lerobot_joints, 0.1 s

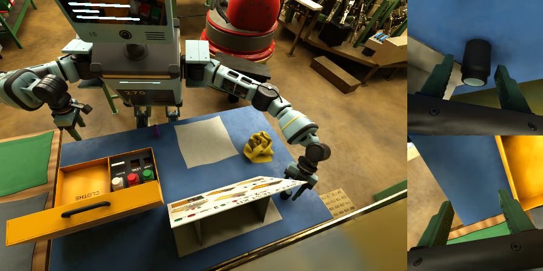R joints 127 56 -75 132 -73 102 -16, 363 -226 166, 1 0 -100, 100 8 1, 59. L joints 107 64 -79 43 116 -73 -68, 596 605 38, 40 -35 -84, 66 75 0, 54. Torso joints 382. Base. Camera 880 196 812, -60 8 -80, 6 100 6
{"right_j1.pos": 126.5, "right_j2.pos": 56.4, "right_j3.pos": -75.2, "right_j4.pos": 132.5, "right_j5.pos": -72.8, "right_j6.pos": 102.2, "right_j7.pos": -16.2, "right_grip.pos": 54, "left_j1.pos": 107.2, "left_j2.pos": 64.2, "left_j3.pos": -79.2, "left_j4.pos": 43.1, "left_j5.pos": 116.2, "left_j6.pos": -72.7, "left_j7.pos": -68.2, "left_grip.pos": 49, "t1.pos": 382.2, "forward.pos": 0.0, "left.pos": 0.0, "turn_left.pos": 0.0}

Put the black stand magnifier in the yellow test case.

{"right_j1.pos": 126.5, "right_j2.pos": 56.3, "right_j3.pos": -75.3, "right_j4.pos": 132.4, "right_j5.pos": -72.8, "right_j6.pos": 102.2, "right_j7.pos": -16.1, "right_grip.pos": 54, "left_j1.pos": 107.2, "left_j2.pos": 64.1, "left_j3.pos": -79.2, "left_j4.pos": 43.0, "left_j5.pos": 116.2, "left_j6.pos": -72.7, "left_j7.pos": -68.3, "left_grip.pos": 43, "t1.pos": 382.2, "forward.pos": 0.0, "left.pos": 0.2, "turn_left.pos": 0.0}
